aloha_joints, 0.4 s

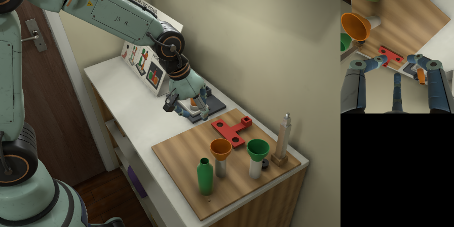R joints 5 5 117 1 32 -95, 447 -45 167, 28 -3 -96, 2 100 -3, 51, tips 0 -34 146, 29 17 147, -29 17 146. Torso joints 213. Base. Camera 115 -603 714, 31 70 -65, 87 -48 -11
[0.095, 0.080, 2.040, 0.016, 0.561, -1.658, 0.36, 0.000, -0.034, 0.146, 0.029, 0.017, 0.147, -0.029, 0.017, 0.146, 0.213, 0.000, 0.000, 0.000]

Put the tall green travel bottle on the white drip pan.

[0.243, 0.021, 2.123, 0.063, 0.524, -1.395, 0.36, 0.000, -0.034, 0.146, 0.029, 0.017, 0.147, -0.029, 0.017, 0.146, 0.213, 0.000, 0.000, 0.000]
